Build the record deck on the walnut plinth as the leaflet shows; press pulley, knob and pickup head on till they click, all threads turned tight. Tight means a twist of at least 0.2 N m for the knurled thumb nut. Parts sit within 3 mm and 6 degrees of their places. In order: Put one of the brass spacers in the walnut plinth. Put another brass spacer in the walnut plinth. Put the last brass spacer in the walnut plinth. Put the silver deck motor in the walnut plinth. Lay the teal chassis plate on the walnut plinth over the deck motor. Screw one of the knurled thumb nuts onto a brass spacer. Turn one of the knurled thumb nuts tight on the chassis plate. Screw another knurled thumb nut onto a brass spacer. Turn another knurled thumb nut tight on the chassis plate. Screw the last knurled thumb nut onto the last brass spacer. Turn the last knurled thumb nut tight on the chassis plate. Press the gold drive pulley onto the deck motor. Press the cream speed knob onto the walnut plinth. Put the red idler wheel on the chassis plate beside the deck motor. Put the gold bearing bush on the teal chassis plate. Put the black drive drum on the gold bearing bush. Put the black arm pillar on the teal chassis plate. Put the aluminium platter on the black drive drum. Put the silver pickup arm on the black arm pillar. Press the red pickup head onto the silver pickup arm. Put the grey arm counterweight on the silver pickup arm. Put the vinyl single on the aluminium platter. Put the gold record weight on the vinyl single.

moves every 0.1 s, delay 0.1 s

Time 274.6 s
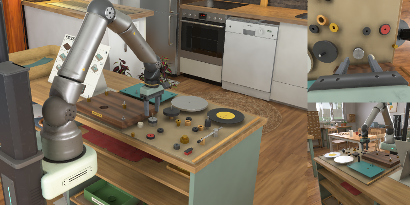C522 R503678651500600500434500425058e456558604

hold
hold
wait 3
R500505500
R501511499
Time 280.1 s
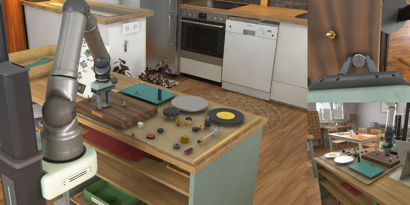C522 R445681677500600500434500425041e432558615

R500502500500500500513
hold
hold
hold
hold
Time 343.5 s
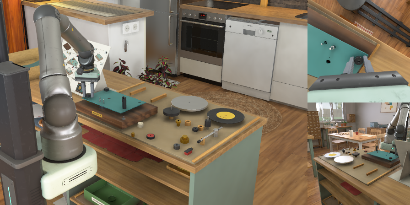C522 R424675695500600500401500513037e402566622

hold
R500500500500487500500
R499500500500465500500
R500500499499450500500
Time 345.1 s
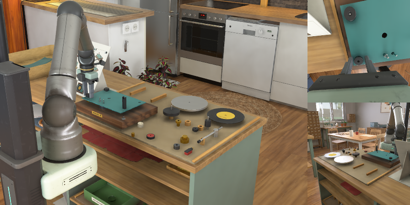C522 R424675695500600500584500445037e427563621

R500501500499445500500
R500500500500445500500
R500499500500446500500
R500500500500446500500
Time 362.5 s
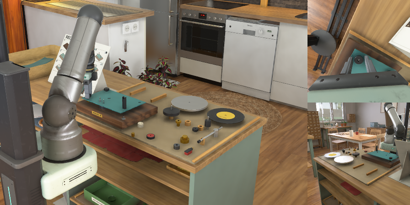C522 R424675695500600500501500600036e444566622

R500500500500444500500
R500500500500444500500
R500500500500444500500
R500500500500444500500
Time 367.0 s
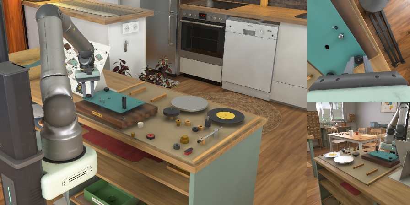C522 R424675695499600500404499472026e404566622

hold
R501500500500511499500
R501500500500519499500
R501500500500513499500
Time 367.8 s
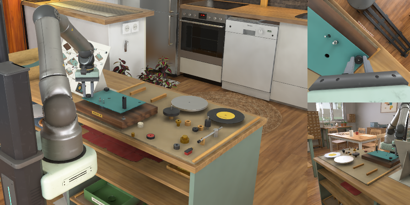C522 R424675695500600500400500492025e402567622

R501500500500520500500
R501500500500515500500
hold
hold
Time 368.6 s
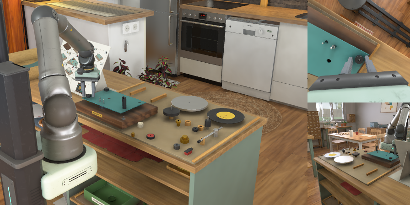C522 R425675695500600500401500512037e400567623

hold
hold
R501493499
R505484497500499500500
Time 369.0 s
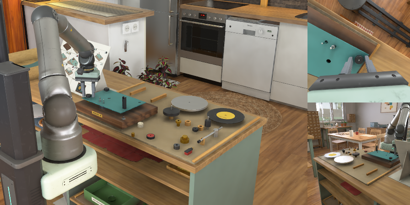C522 R425674695500600500401500512037e400567622

R517477492500494500500
R529474487500488500500
R537477482500482500500
R541482480500478500500
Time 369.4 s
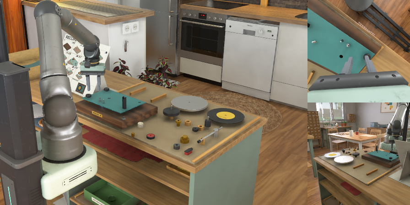C522 R436663689500600500400500494037e407560616

R543488480500476500500
R544491479500474500500
R545493478499473500500
R545495479499471500506
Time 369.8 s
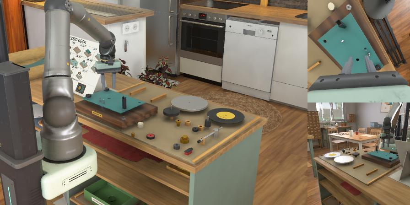C522 R456659680500600500410500456037e419555611

R545497479500470500500
R545498478500469500500
R545499479500468500500
R545501479500467500500
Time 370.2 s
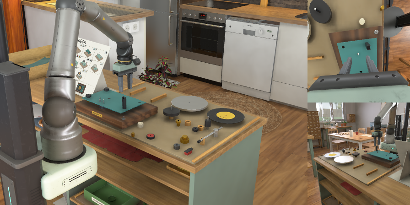C522 R476658670500600500441500419043e430553607

R545502479500467500500
R545502478500466500500
R545504478500466499500
R545505479500467499500
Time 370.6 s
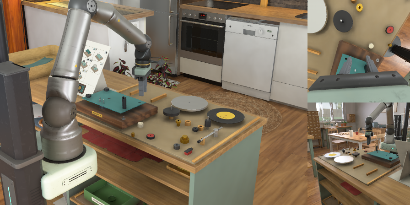C522 R497659660500600500489500401043e442554605

R545506479500468500500
R545507479500468500500
R545509479500469500500
R544510479500470500500
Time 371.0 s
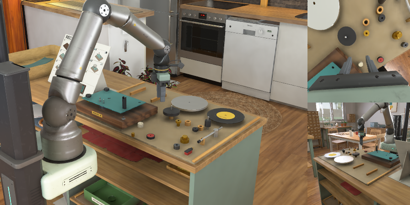C522 R517662651500600500538500407043e456557604

R544512479500472500500
R543514479500474499500
R542517480500475499500
R540520481500477500500
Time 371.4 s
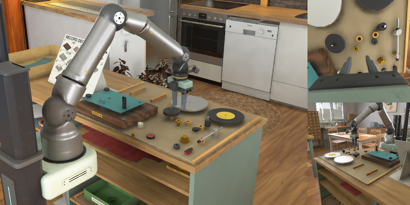C522 R536669642500600500572500431043e470564601

R536524483500481500500
R530526486500485499500
R518523492500492499500
R509518496
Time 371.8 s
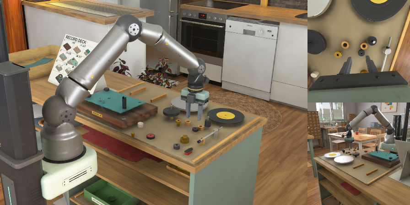C522 R549680636500600500586500448043e482573600

R503511499
R501506499500500500500
R500502500
hold
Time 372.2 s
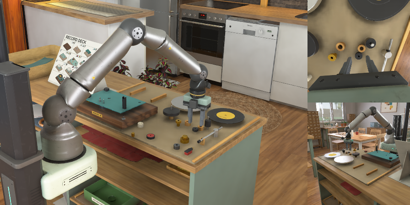C522 R550683635500600500586500449043e483574601

hold
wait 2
R500508500e501503504
R500516500e503507506
R500518500
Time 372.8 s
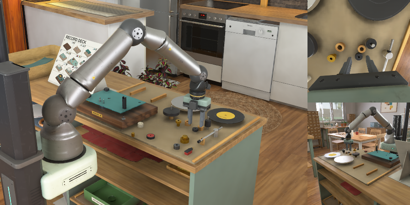C522 R550686636500600500586500449043e484576602

R500516500
R500511500
R499506500
hold
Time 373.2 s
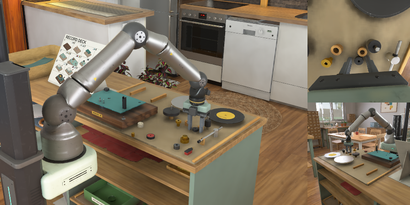C522 R550691635500600500586500449043e485578603

hold
R501500500500500500474
hold
R500500500
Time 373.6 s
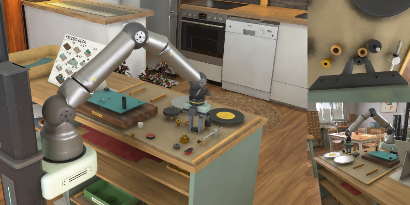C522 R550691636500600500586500449026e485579603

hold
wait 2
R497493501
R493486504500497500500
R481481509500484500500
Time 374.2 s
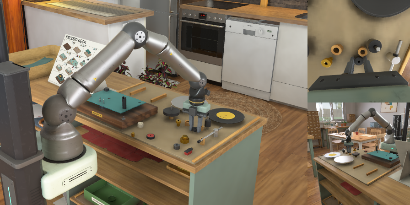C522 R549689636500600500586500449026e484576603

R470479515500471500500
R465480517500463500500
R466484517500460501500
R469487516500459501500
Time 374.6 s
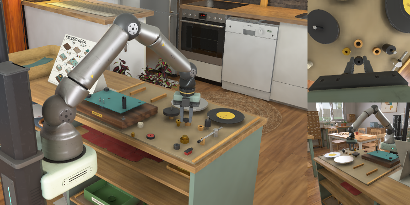C522 R536681642500600500600500493026e476567600

R470488515500458500500
R471490514500458500500
R471491514500459500500
R472492514500459501500
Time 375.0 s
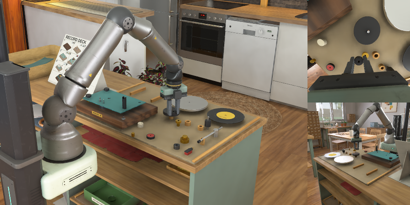C522 R524676648500600500587500549026e473563597

R473492514500458501500
R474492513500459500500
R473492513500459500500
R472493514500458500500
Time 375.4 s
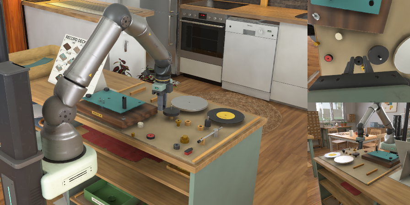C522 R510672655500600500533500594026e470560594

R473493514500459501500
R472492514500459501500
R471493514500458500500
R470494515500459500500
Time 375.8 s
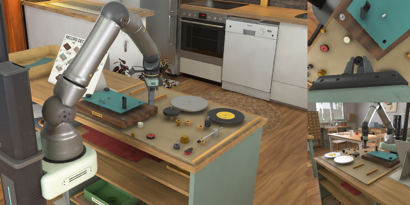C522 R498669661500600500469500595026e469558593

R469494516500459501500e496498503
R467494517500459501500e495499504
R464493518501459500500e497500504
R464495517501464500500
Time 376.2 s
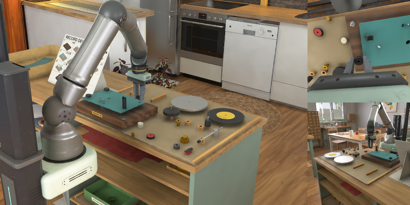C522 R483666669500600500418500557026e467558594

R468497515500472500500e502504506
R476499512500484500500e505506505
R486501507500495501500e505505504
R493502503e503503503
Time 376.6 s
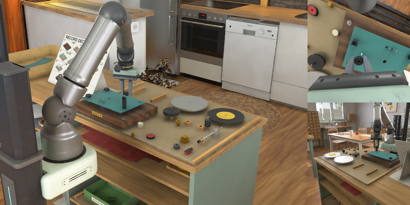C522 R471665674500600500403500525026e468560597

R497502502500500500500e501501502
hold
hold
hold
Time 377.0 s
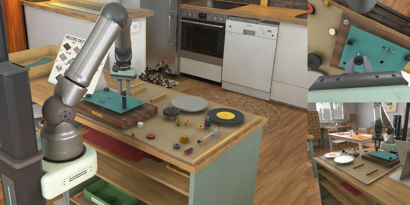C522 R470665675500600500403500525026e468560597

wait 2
R500507500
R501514500
R501517500
R500515500
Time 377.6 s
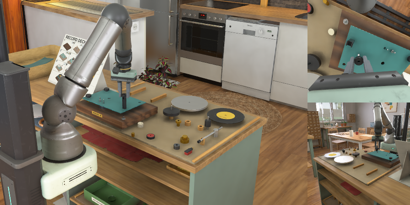C522 R470669675500600500403500525026e470562599

R499512499
R499508500
R500505500
R501504500
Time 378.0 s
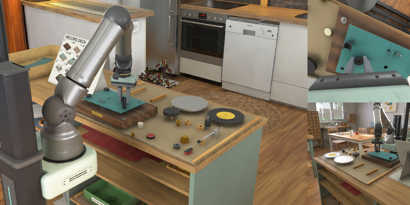C522 R469674675500600500403500525026e471564601

hold
hold
R501500500500523500500
R500500500500547500500
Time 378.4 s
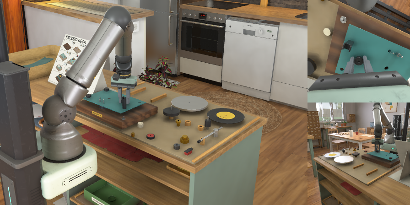C522 R470675675500600500405500530026e469563602

R501500500500554500500
R501500500500554500500
R501500500500554499500
R501500500500555499500
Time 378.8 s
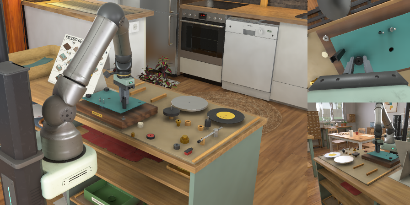C522 R469675675499600500457499590026e462560604

R501500500500555500500
R501500500499554500500
R501500499499554500500
R501500499500554500500
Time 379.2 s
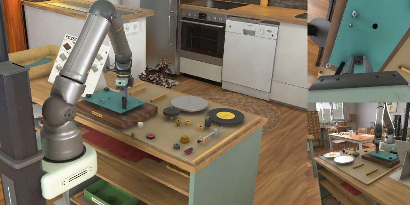C522 R469675675500600500539500592026e455559607

R501500499500554500500
R501500499499554500500
R501500499499554500500
R501500499499554500500
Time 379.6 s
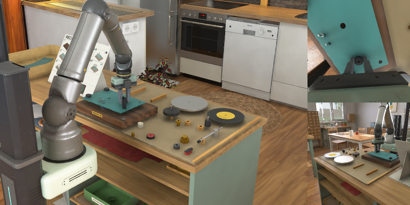C522 R470675675500600500595500532026e448558610

R501500499500554500500
R501500499500555500500
R501500499499555500500
R500500499499554500500
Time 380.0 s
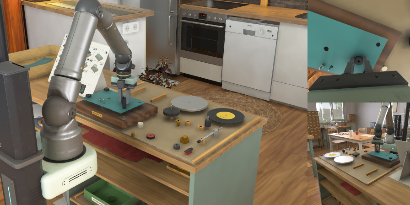C522 R470675675500600501592500460026e443558611

R500500499500554500500
R500499499500554500500
R500499499500554500500
R500499499500554500500
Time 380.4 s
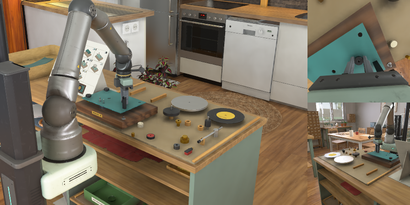C522 R470675675500600500521500402025e435558615

R500499499500554500500
R500499499500554500500
R500499499500554500500
R500499500500554500500
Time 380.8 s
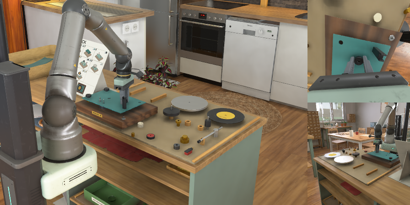C522 R470675675500600500441500419025e428560618

R500499500500554500500e480507509
R501499500500555500500
R501499500500554500500
R501499500500554499500
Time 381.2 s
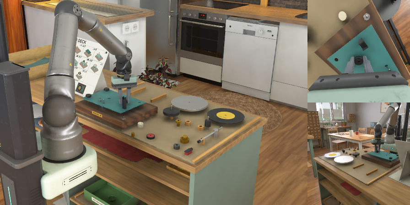C522 R470675675499600500400499491025e420563622

R501499500500554499500
R501499500500550500500e481511510
R501499500500531500500
hold
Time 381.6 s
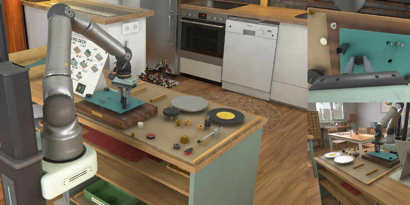C522 R469675675499600500422499562025e413567625

hold
hold
R501499500500500499511
hold
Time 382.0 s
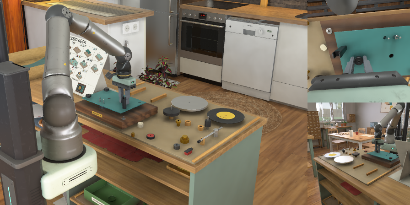C522 R469675675500600500424500565025e412567625

hold
hold
hold
hold
